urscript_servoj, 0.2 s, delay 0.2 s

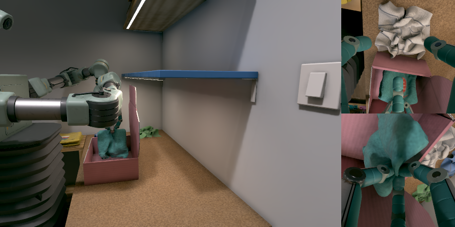R joints 86 2 -76 97 -124 99 151, 423 159 137, 0 37 -93, -4 93 37, 2, tips 0 -12 145, 8 3 143, -6 4 143. L joints 117 70 -98 122 -116 123 55, 370 351 190, 0 0 -100, 71 70 0, 81, tips 0 48 147, 42 -25 147, -41 -24 146. Torso joints 264. Base. Camera 463 -840 385, 23 96 -17, 97 -23 1
servoj([1.5018, 0.0391, -1.3232, 1.6856, -2.1691, 1.7324, 2.6283]) # right
rq_move(251) # right
set_thumb([0.000, -0.012, 0.145]) # right
set_index([0.008, 0.003, 0.143]) # right
set_middle([-0.006, 0.004, 0.143]) # right
servoj([2.0363, 1.2212, -1.7108, 2.1379, -2.0291, 2.1530, 0.9597]) # left
rq_move(111) # left
set_thumb([0.000, 0.048, 0.147]) # left
set_index([0.042, -0.025, 0.147]) # left
set_middle([-0.041, -0.024, 0.146]) # left
set_torso([0.264])
set_base([0.000, 0.000, 0.0000])

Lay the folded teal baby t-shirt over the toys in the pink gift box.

servoj([1.4536, 0.1046, -1.3310, 1.7576, -2.1916, 1.7032, 2.6375]) # right
rq_move(236) # right
set_thumb([0.000, 0.007, 0.133]) # right
set_index([-0.014, -0.008, 0.126]) # right
set_middle([0.014, -0.008, 0.126]) # right
rq_move(110) # left
set_index([0.042, -0.024, 0.147]) # left
set_middle([-0.042, -0.024, 0.146]) # left
set_base([0.000, 0.000, 0.0003])
